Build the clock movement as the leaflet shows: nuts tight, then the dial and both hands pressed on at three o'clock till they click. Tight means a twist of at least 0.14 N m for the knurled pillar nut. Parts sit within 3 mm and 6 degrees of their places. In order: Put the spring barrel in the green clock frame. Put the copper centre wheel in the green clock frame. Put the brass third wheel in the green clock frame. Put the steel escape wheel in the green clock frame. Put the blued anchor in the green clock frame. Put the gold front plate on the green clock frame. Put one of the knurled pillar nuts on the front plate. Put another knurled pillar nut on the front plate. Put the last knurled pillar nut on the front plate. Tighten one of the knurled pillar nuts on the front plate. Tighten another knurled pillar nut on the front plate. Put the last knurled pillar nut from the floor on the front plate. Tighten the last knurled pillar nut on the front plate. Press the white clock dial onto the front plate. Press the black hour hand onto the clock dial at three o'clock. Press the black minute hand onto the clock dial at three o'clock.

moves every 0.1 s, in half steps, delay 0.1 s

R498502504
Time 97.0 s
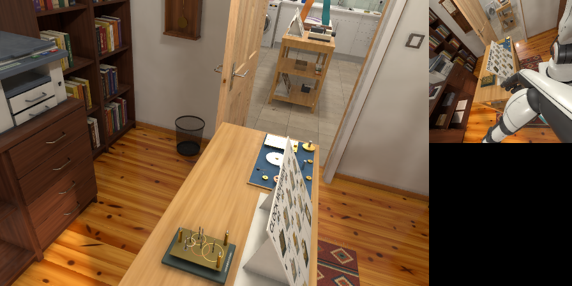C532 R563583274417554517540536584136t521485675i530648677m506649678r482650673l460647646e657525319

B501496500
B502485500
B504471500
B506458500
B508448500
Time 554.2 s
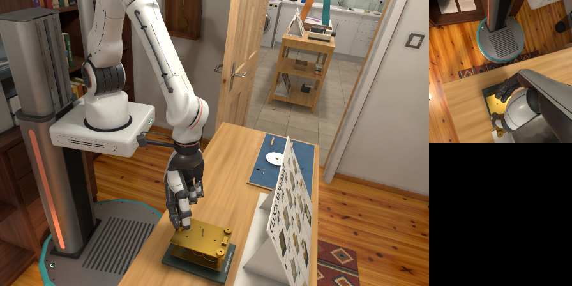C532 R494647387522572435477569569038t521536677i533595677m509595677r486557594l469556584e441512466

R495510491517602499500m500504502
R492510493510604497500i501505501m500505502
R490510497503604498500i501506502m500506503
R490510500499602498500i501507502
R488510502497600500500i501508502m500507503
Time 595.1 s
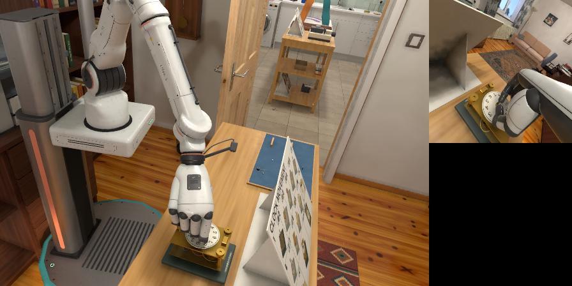C532 R507655385507600496505496400000t525550655i526578657m509564588r486561579l469559572e448515465

R498520501t501517492i503485491
R498524501t501517493
R500528500
R500530500
R501530502
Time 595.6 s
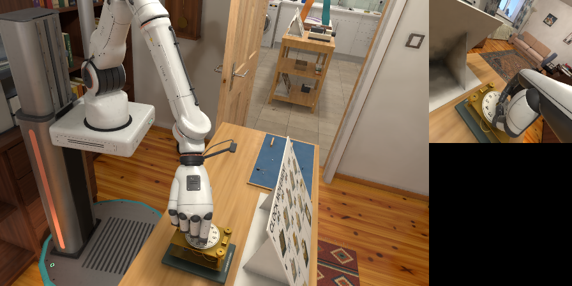C532 R507656385508600496505495400000t525549654i526578656m509564588r486561579l469559572e448515464

R500530503
hold
R501530502502498503500
hold
hold
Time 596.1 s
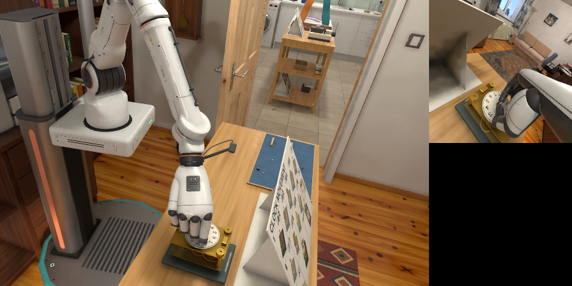C532 R507656385508600496506496400001t525549653i526578655m509564588r486561579l469559572e448515464

R500522503
R500512503
R501506502
R501500502
hold
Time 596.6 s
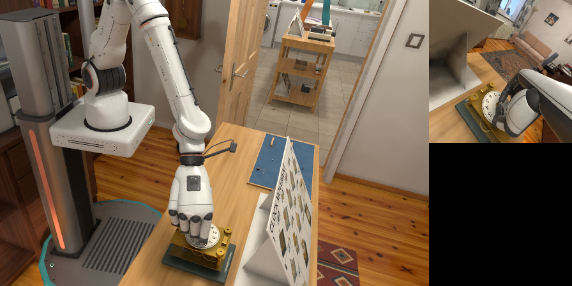C532 R507656385507600497506496400000t525550655i526578656m509564588r486561579l469559572e448515464

R500502500
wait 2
R500500500t501514493i503487493
R500498500t501512495i502488495
R500496500t501510495i502490495
Rt500509496
Ri501492495
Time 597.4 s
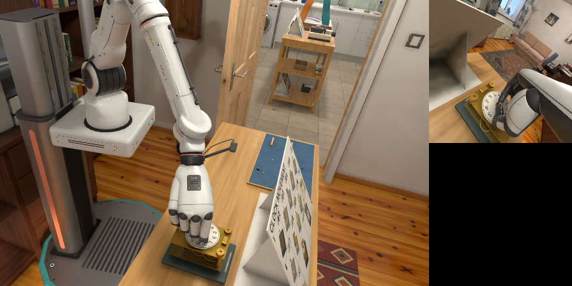C532 R507656385507600497506496400000t525550656i526578657m509564588r486561579l469559572e448514465

Rt500508496i501492496
Ri501493496
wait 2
Rt500504498i501496498
Rt500499500i500499500l500500501
Ri500501500l500500501
Rt500498500i500502500l501500500
Rt500497500i499503500l501500500
Rt500494500i499508500m500499506r500499502l500499502
Rt500492499i499511499m500499508r500497509l501497507
Rt500495499m500499508r500499507l501498505
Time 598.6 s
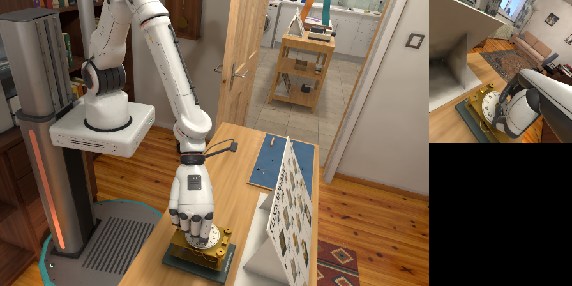C532 R507655385507600497506496400005t525546655i525581658m509564590r486561579l468559572e447514465

Rt500499499m500500509r500499504l502498508
Rt500501500m500500508r500497505l501499506
Rm499499507r500497505l501499506
Rm499500503r500498505
R498484501m500500502r500500503
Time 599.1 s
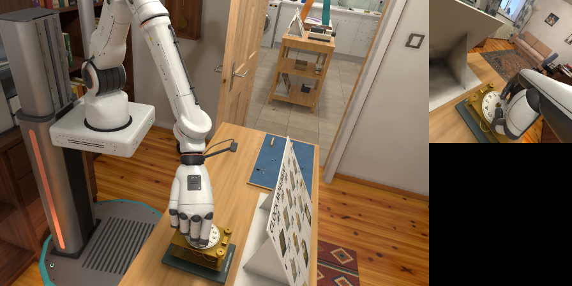C532 R507656385507600497506496400013t525542655i525591657m509562604r486556590l470556583e448514465

R498460501m500500501r500501502
R500432503r500501502
R504416505
R510404510500498500500
R517398518501496502500
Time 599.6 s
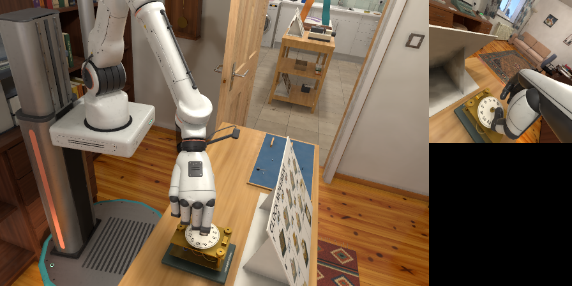C532 R508643385507600496506496400012t525543655i525591657m509562605r486557594l470556584e441510471

R526398526501494502500
R535402534501492502500
R542410540501488502500
R550416547501486502500
R558426553502486503500
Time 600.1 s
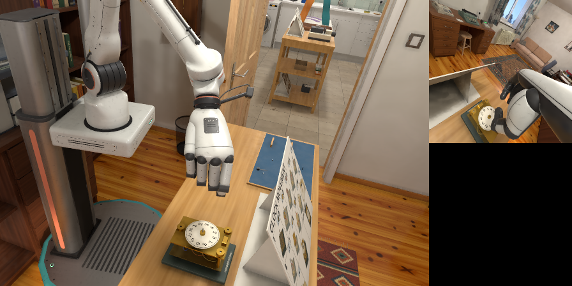C532 R516616392507600496512495401012t525543655i525591657m509562605r486557594l470556584e431506483

R565436558502484503500
R568446563503484500500
R572454568503482500500
R575464568501482502500
R579472570501482502500
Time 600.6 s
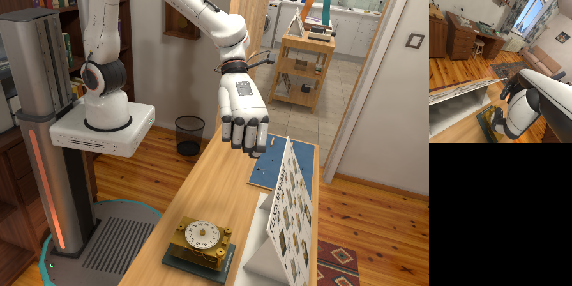C532 R533599408505600497527496404012t525543655i525591657m509562605r486557594l470556584e430505486

R580480572500480500500
R580490574500480500500
R579498573502480499500
R579506573502480499500
R576514570502482499500
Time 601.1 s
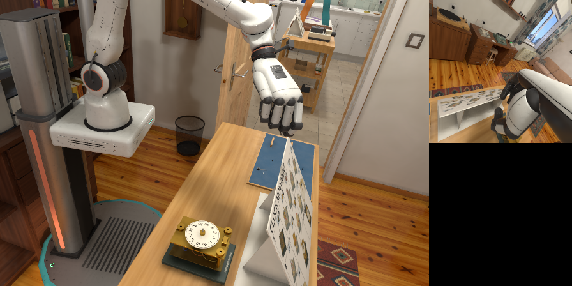C532 R556595427504600497543496410012t525543655i525591657m509562605r486557594l470556584e439507486

R576522570500482500500
R573532569500482500500
R572540568502482499500
R568546563502482499500
R566552560500482497500
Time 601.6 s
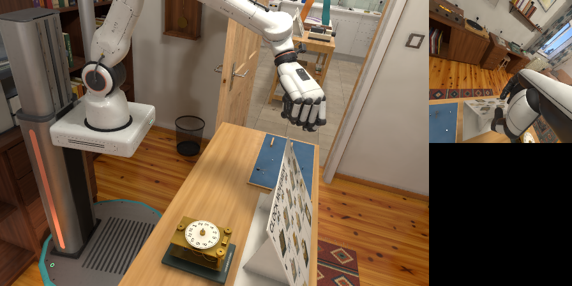C532 R577602447503600497558496419012t525543655i525591657m509562605r486557594l470556584e454512488

R562562558500484497500
R558570553500486497500
R551578548500488497500
R546584545500488497500
R541590539500490497500
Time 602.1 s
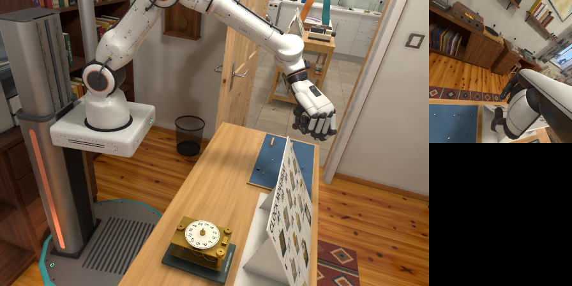C532 R594620462502600497569497428012t525543655i525591657m509562605r486557594l470556584e470521490

R536594533500492497500
R530598528500492497500
R522602521500494497500
R517602515500496497500
R510600510500496497500
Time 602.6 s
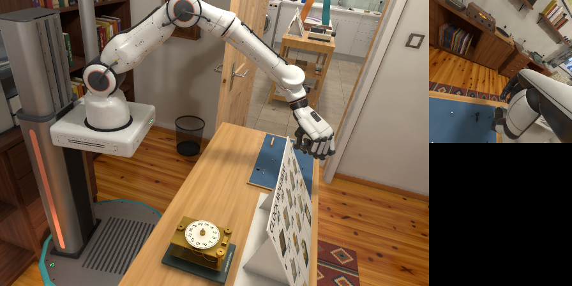C532 R604646471502600497575497434012t525543655i525591657m509562605r486557594l470556584e484535492

R505590506
R501568502
R500540500
R497516500
hold
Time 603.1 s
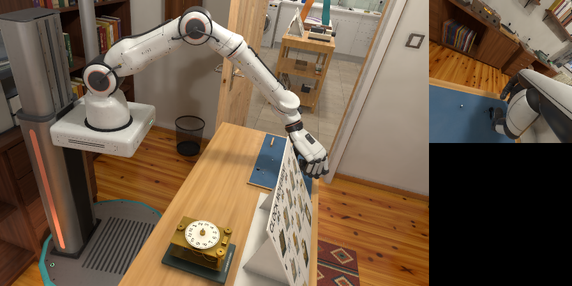C532 R606667472502600498576497435012t525543655i525591657m509562605r486557594l470556584e492545493

hold
hold
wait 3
R498498497
hold
hold
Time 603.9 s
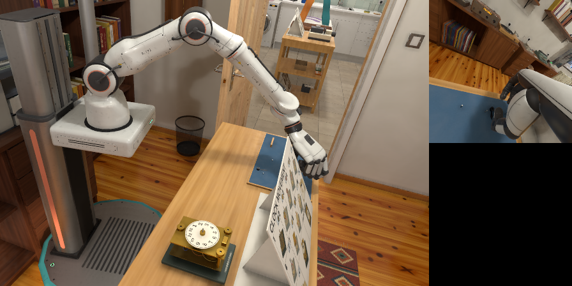C532 R606668472503600498576496435012t525543655i525591657m509562605r486557594l470556584e492545493

hold
R497506500500508500500
R498512501500518500500
R498516504500522500500
R500514503499520498500
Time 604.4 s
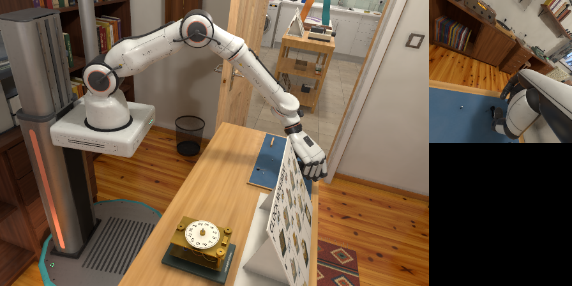C532 R606670472503600498570496429012t525543655i525591657m509562605r486557594l470556584e493547493

R497524500
R497530500
R497530500500500500500
R498522501
R497512500
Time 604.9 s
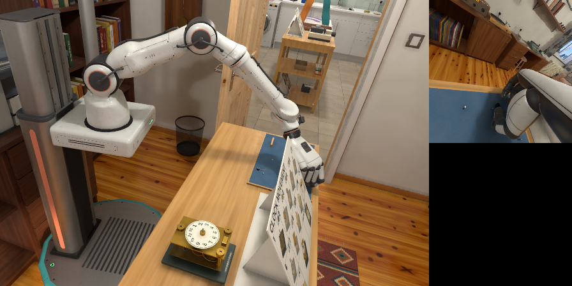C532 R606677473503600497565496424012t525543655i525591657m509562605r486557594l470556584e496552495

hold
hold
Rt500504500i500495500
hold
Rt500504500i501495500
Rt500503500i501495500
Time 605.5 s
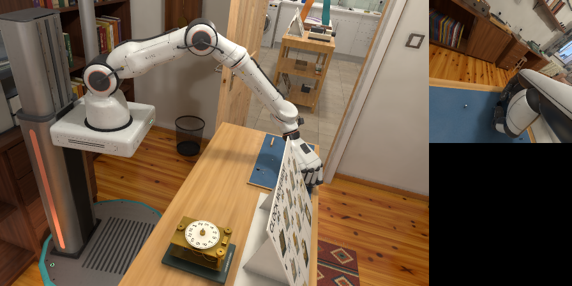C532 R606678473503600497565496424007t525546654i525587657m509562605r486557594l470556584e496553495

Ri501495500
Rt500502500i500495500
Rt500503500i500500499
Rt500503500
Rt500504500
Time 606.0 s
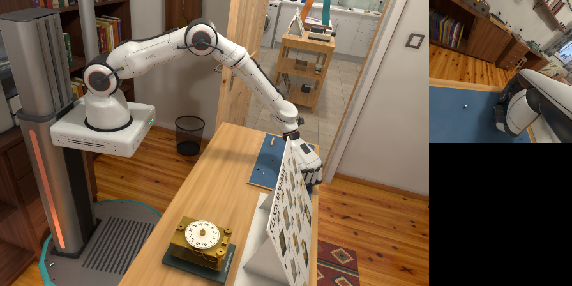C532 R606678473503600497565496424001t525549654i526583657m509562605r486557594l470556584e496553495

Rt500504500
Rt500504500
Rt500504500
Rt500499500
Rt500500499i500498499m500500499r500500499l500500499
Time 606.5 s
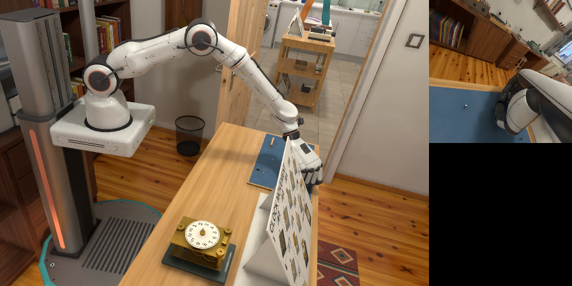C532 R606678473503600497565496424000t525555655i526584656m509562605r486557594l470556584e496553495

Rt500501499i500496499m500500496r500500496l500501497
Rm500499495l501500496
Rm500500495r500500496l501501496
Rt500503499m500500495r500501496l501501497
Rl500501497
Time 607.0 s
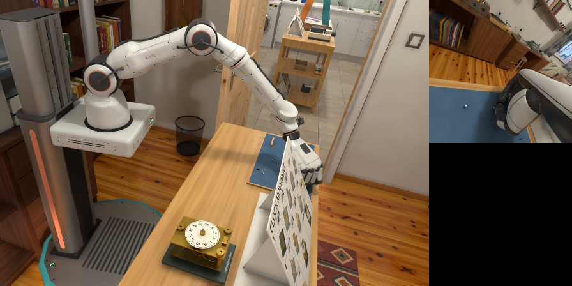C532 R606678473503600497565496424000t525554654i526582656m509561600r486557589l470556580e496553495

Rm500501497r500501497
Ri500497499r500501498l500500498
R499494498
R499484498m500500499
R499476498r499501499
R497474500t500503499
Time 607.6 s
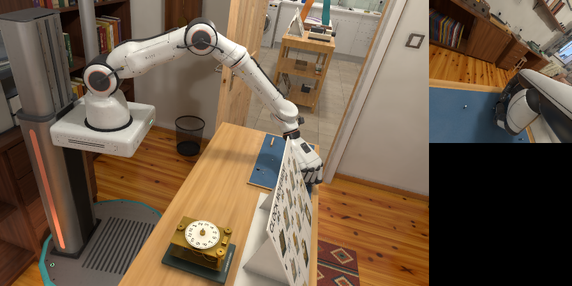C532 R606677473503600497565496424000t524555654i526581656m509563596r486558585l469557577e496553495

R497466500t501504499i501497499m500500498r499501498l500501499
R497446500500502500500t501505498i501496498m500501497r500501497l500501498
R495424497i501495498m500501496r500501497l501501497
R492402493500502500500m500501497r500501497l501501497
R487392487501506502500m500500497r500501497
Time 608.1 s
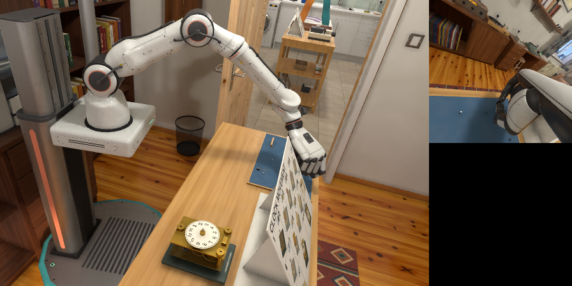C532 R606664472503600497564495423000t525555654i526581656m509563592r486559583l469558575e492545495

R482390484500508503500t501505498m500500498r500502498
R475394479500510503500l500500499
R470396475501512502500
R465396469501514502500
R460404463500516503500
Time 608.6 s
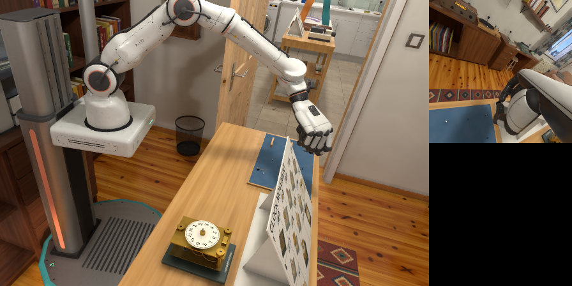C532 R601635468503600497558495418000t525555655i526581656m509564590r486561580l469559573e481531494

R454408458500518503500
R448410454500522503500
R443416448500524503500
R438426445500526503500
R434434440500528503500
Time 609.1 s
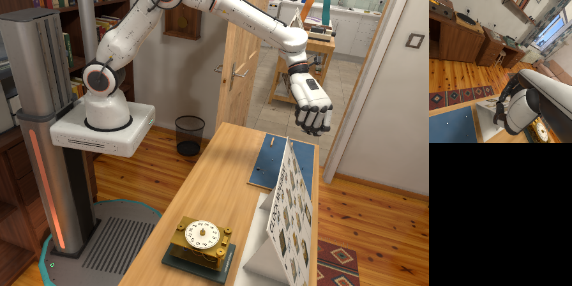C532 R588611457503600496542496409000t525555655i526581656m509564589r486561580l469559572e468520491

R430440438500530503500
R425448432500532503500
R421456430500534503500
R421466430500534503500
R420474428500534503500
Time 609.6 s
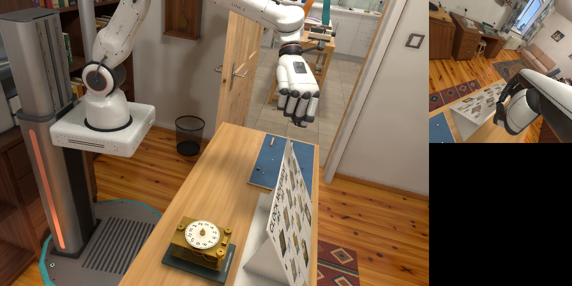C532 R568595440502600497514496401000t525555655i526581656m509564589r486561580l469559572e457514488

R417482425500534503500
R417490425498536504500
R414502425498538504500
R416510427500536503500
R419520427500534503500
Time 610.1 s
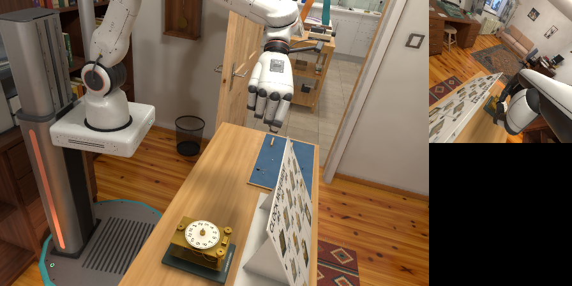C532 R546592420500600496481497402000t525555655i526581656m509564589r486561580l469559572e450511484

R420528428498534501500
R421540430498534504500
R424548433498532504500
R429560437498530501500
R434568443498528501500
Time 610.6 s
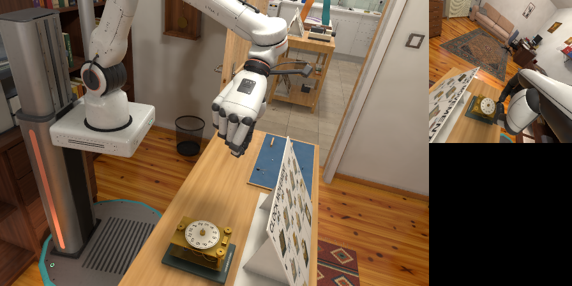C532 R525601402499600497452497412000t525555655i526581656m509564589r486561580l469559572e448511478

R441578452498524501500
R451586457498520501500
R460594466498518501500
R466600473498514501500
R478600482498510501500
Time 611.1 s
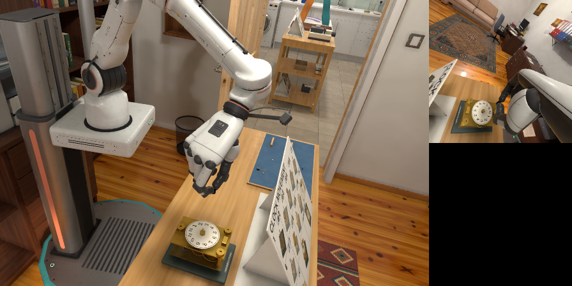C532 R510623389498600498434497425000t525555655i526581656m509564589r486561580l469559572e453515470

R485598491
R492580496
R497548500
R498522501
hold
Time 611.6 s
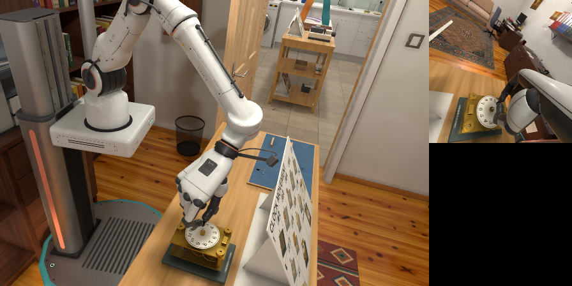C532 R507646386497600498431496428000t525555655i526581656m509564589r486561580l469559572e461522462

hold
hold
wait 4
R498498504
hold
hold
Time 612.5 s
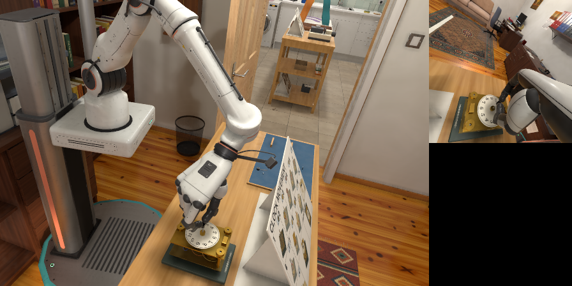C532 R507647386497600497431496428000t525555655i526581656m509564589r486561580l469559572e461522462

hold
R502502503500508500500t500506497i501494497r499500499
R504506505500514500500
R505508506500514500500
R504504505500514500500
R501502504
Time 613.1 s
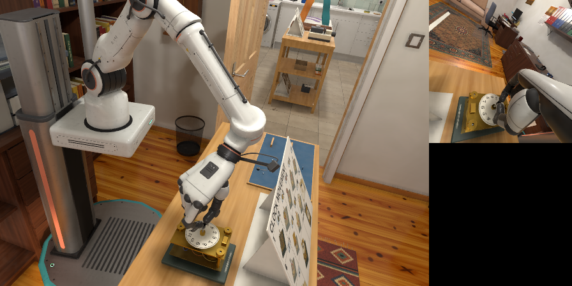C532 R508649387497600497425496434000t524555654i526581656m509564589r485561579l469559572e463524461

hold
R497498500500500500500
hold
hold
hold
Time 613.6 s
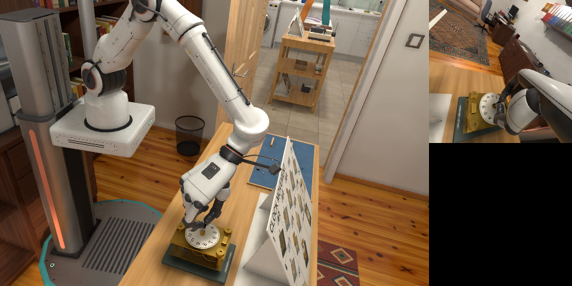C532 R508649387496600498423496437000t524555654i526581656m509564589r485561579l469559572e465525461

R497496500
R498496497498500501500
hold
hold
R498502501
R498508501
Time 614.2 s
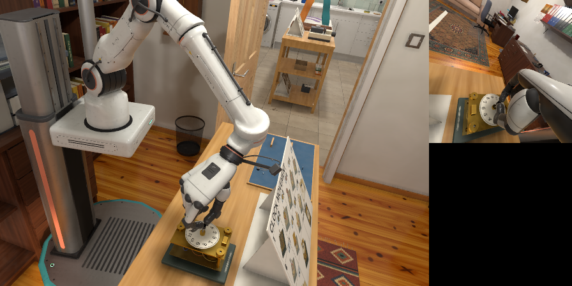C532 R508649386496600497423495437000t524555654i526581656m509564589r485561579l469559572e465526460

R498510501
R497508502
R497506502
hold
hold
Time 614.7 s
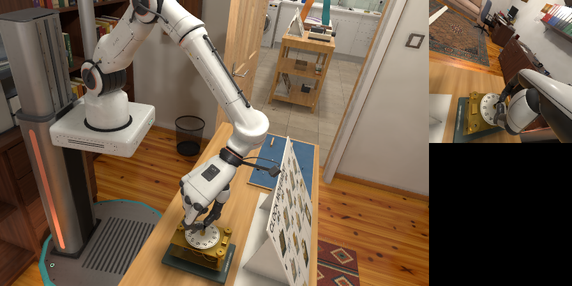C532 R508650386496600497423495437000t524555654i526581656m509564589r485561579l469559572e465526460

hold
hold
R497502502
R497500502
R497498502
R495496504
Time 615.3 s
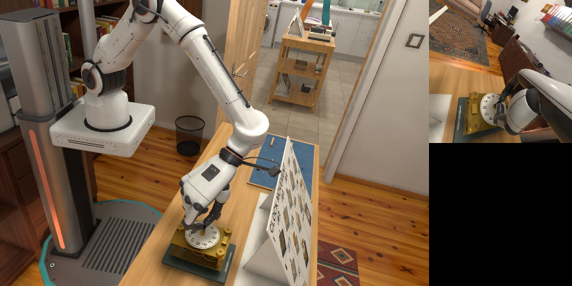C532 R508650386496600497423495437000t524555654i526581656m509564589r485561579l469559572e465526460

hold
hold
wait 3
R498500501
R498504501
R498506501
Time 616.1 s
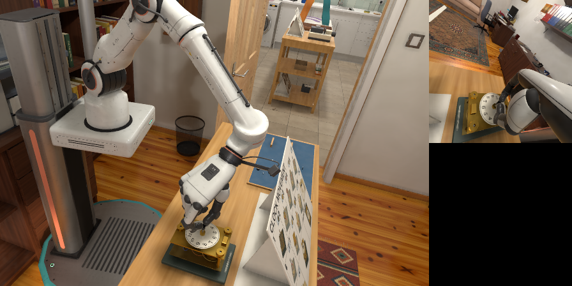C532 R507650387496600497423495437000t524555654i526581656m509564589r485561579l469559572e465526460

R498504501
R498502501
hold
hold
hold
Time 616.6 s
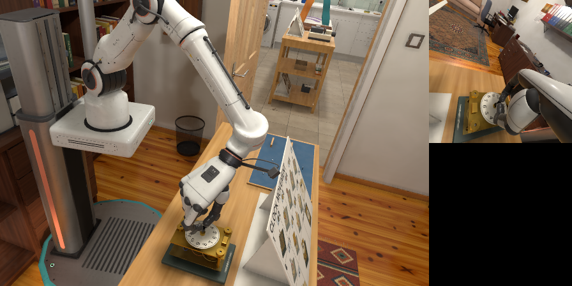C532 R508651387496600497423495437000t524555654i526581656m509564589r485561579l469559572e466527460

hold
R497502502499498498500t501509496i502491496m500500501r500500501l501500501
R496504501t502514493i503486493
R496502501l501500500
Rt501515493i502486492m500500499r500500499
hold
Rt501515492
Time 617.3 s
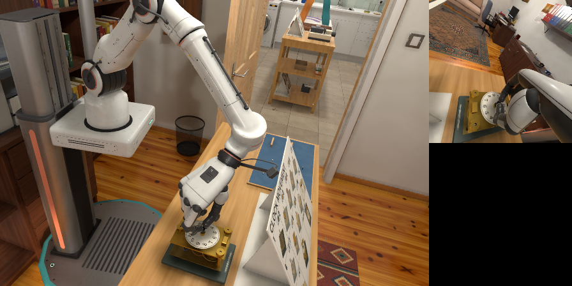C532 R507652387496600497423495436000t525555655i526581657m509564590r485561580l469559573e465526460

R497500502
hold
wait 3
R497502502
R497504502
hold
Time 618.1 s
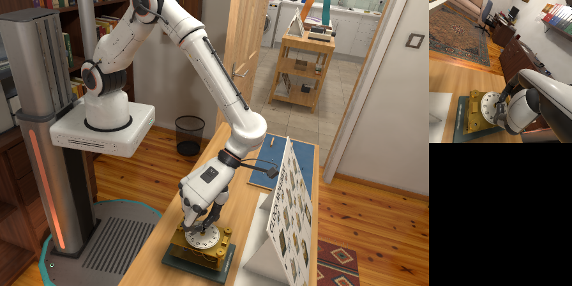C532 R507652387496600497423495436000t524555655i526581657m509563589r486561580l469559572e465526460

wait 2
Rt501508496i502493496
Rt499500500i500499500
Rt500499500i500501500
Rt500498500i500502500
Rt500497500i499503500
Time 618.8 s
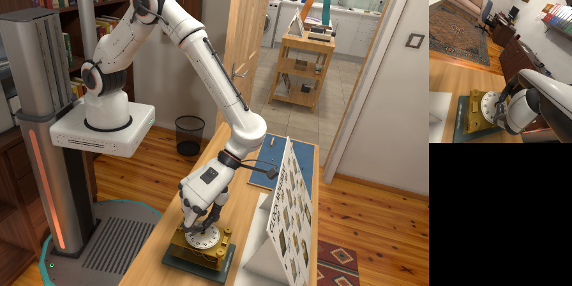C532 R507653387496600497423495436000t524555655i526581657m509563589r486561580l469559572e466527460

Rt500491500i499507500m500499506r500498506l500499502
Rt500490500i499508500m500499508r500498505l501497508
Rm500499508r501496506l501498505
Rt500496500m500500509r500499507l502497505
Rm500500508r500499506l501498504
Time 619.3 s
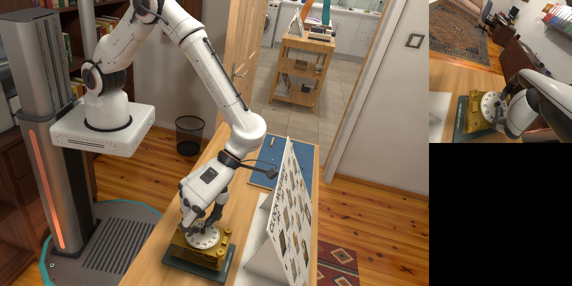C532 R507653387496600497423495436010t524544655i525590657m509562597r486558585l469556578e466527460

Rr500500506
Rr500500503
Rm500500501r500500503l500501502
hold
R498490501l500501502
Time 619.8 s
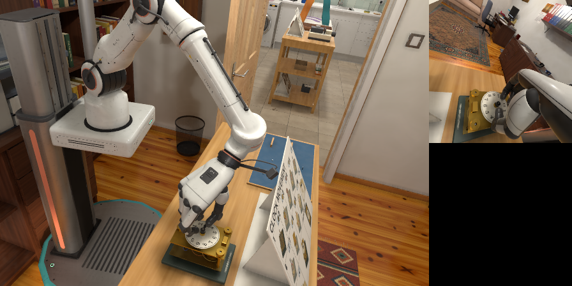C532 R507653387496600497423495436012t524543655i525591657m509562605r486557593l470555583e466527460

R498476501
R497462500502494499500
R497456500505482496500
R496458498508472494500
R496468498509462493500
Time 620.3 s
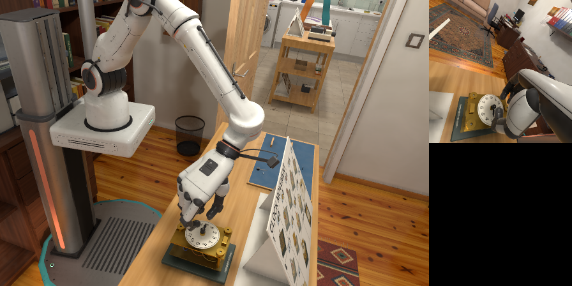C532 R507645387499600499430498429012t524543655i525591657m509562605r486557594l469555584e461522462

R498476497511456491500
R498480497511456491500
R499484496512456493500
R499486496511454494500
R499488496509454495500
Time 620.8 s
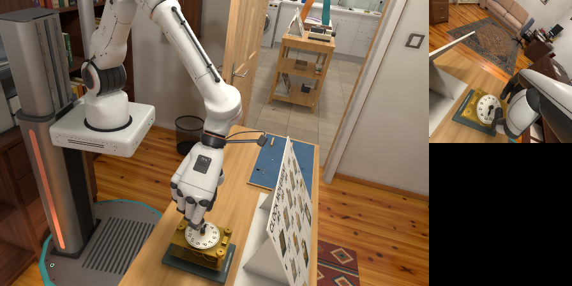C532 R508640386503599511465511407012t524543655i525591657m509562605r486557594l469555584e449514467

R500490497510454497500
R502492496509454498500
R502494496509454498500
R502496499507454499500
R502496499504454499500
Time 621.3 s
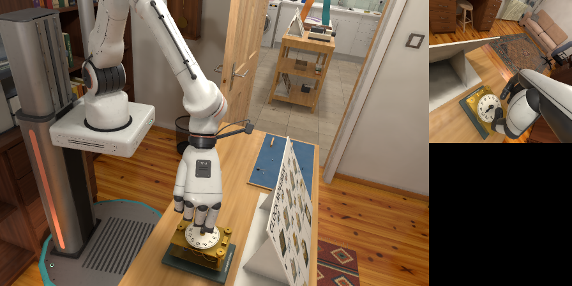C532 R508638386497598520509520402012t524543655i525591657m509562605r486557594l469556584e443512467

R502496499502452499500
R500498500500454497500
R501500502500456497500
R501500502499458498500
R501500502498462497500
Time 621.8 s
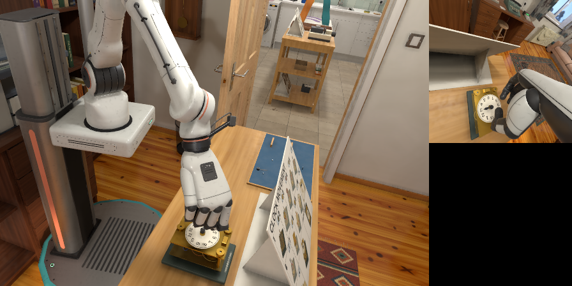C532 R509638385488598518550521416012t524543655i525591657m509562605r486557594l469556584e440512465

R500502503498464494500
R500502503498464494500
R500502503498466494500
R500504503498468494500
R500504503497468493500
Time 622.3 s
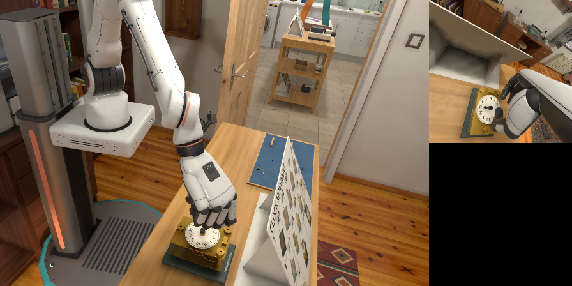C532 R509639385487599510577517438012t524543655i525591657m509562605r486557594l469556584e439512464

R500506503498468491500
R498508504498468491500
R498508504497466490500
R500510503498464488500
R498514501500462487500
